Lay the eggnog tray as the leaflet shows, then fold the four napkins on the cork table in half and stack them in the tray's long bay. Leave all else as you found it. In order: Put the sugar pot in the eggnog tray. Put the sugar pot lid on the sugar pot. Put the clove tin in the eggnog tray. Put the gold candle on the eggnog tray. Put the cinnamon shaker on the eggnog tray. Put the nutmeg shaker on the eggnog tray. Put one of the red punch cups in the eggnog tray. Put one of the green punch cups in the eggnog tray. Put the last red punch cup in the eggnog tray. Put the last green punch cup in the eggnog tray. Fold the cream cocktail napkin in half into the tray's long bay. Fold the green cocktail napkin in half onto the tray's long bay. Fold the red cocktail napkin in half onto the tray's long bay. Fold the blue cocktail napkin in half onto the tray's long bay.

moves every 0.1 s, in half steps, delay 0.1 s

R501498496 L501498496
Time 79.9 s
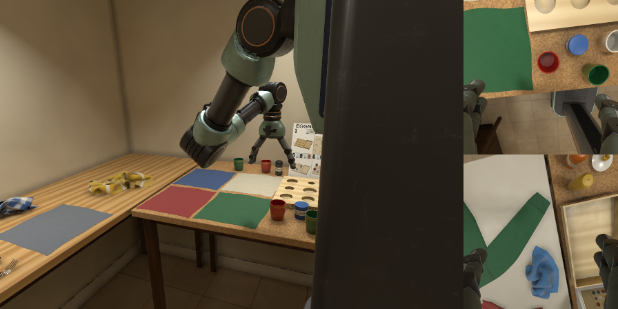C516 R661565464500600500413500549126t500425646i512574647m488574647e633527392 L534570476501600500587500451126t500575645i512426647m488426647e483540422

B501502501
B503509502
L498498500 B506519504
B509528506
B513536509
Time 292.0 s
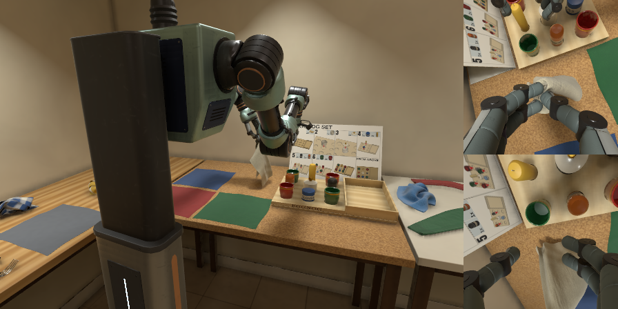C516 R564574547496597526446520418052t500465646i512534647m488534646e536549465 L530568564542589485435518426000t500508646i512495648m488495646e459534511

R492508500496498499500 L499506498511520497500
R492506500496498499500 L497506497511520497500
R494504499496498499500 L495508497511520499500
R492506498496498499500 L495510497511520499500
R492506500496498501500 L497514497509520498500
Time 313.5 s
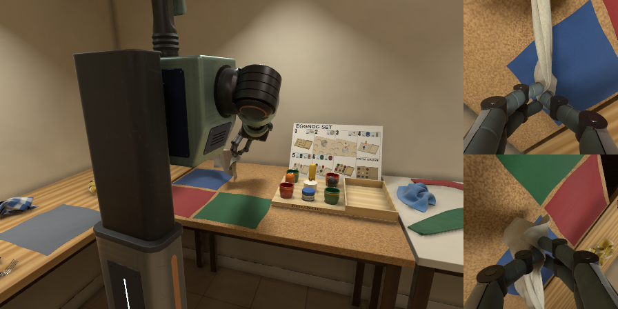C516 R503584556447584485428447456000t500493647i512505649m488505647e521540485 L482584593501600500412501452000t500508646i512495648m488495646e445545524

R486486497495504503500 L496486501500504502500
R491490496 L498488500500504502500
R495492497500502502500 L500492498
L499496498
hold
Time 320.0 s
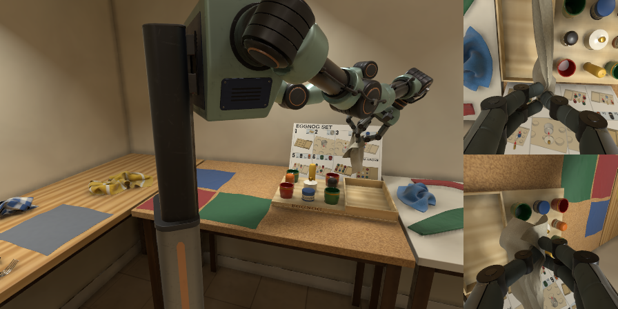C516 R615554489451582529421444525000t500493647i512505649m488505647e577511427 L630554529500600500406500534000t500508646i512495648m488495646e555516510

hold
hold
hold
hold
hold
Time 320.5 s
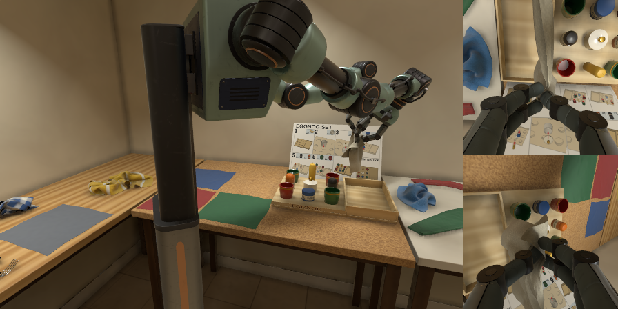C516 R615554490451582529421444525000t500493647i512505649m488505647e577511427 L630554530500600500406500534000t500508646i512495648m488495646e555516510

hold
hold
hold
hold
hold
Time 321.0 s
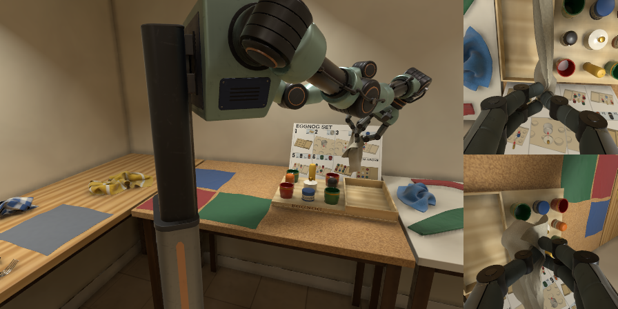C516 R615554490451582529421444525000t500493647i512505649m488505647e577511427 L630554530500600500406500534000t500508646i512495648m488495646e555516510

hold
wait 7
R497504497e504500499 L497504497e504502501
R497518497e504512499 L497518497e504514501
R497532497e504526499 L496532499e504528501
R497542497e504536499 L498542500e501536502
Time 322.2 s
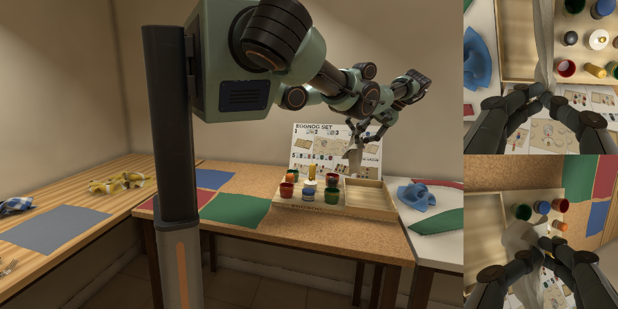C516 R615556490451582529421444525000t500493647i512505649m488505647e577513427 L630556530500600500406500534000t500508646i512495648m488495646e555518510

R497552497e504540499 L498552500e502542500
R497550497e504538499 L499550498e502540500
R497540497e504534499 L497542497e502538500
R497536497e504534499 L497536497e502536500
R497538497e504534499 L497538497e504536501
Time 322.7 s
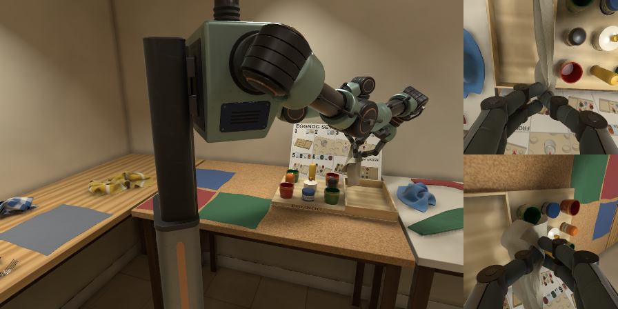C516 R615569490451582529421444525000t500493647i512505649m488505647e577525427 L630569530500600500406500534000t500508646i512495648m488495646e555530510

R497540497e504536499 L496540499e504536501
R497540497e504536499 L498540500e501536502
R497540497e504536499 L498540500e504536501
R497540497e504536499 L497540497e502536500
R497538497e504534499 L497538497e502536500
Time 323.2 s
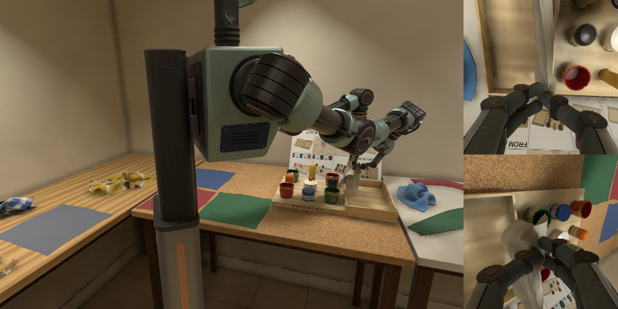C516 R615580490451582529421444525000t500493647i512505649m488505647e577536427 L630581530500600500406500534000t500508646i512495648m488495646e555542510

R497532497e504534499 L497530497e504532501
R497518497e504526501 L499518498e506524501
hold
hold
R495498497
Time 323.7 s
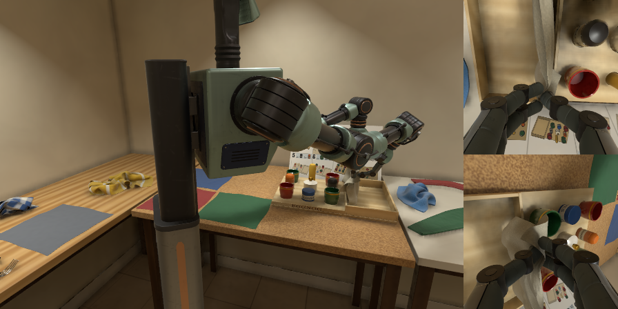C516 R615588490451582529421444525000t500493647i512505649m488505647e578545427 L630588530500600500406500534000t500508646i512495648m488495646e555550510

hold
L496500499
hold
hold
hold
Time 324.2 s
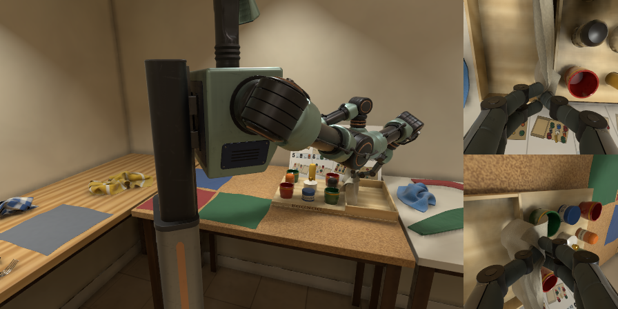C516 R615588490451582529421444525000t500493647i512505649m488505647e577545427 L630588530500600500406500534000t500508646i512495648m488495646e555550510

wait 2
R499504498500500498500 L500504500
R501510496 L502510500500500498500
R505516495499500496500 L504516501501500496500
R510518494500500494500 L506520500501498496500
R510518492500500494500 L511518497501498494500
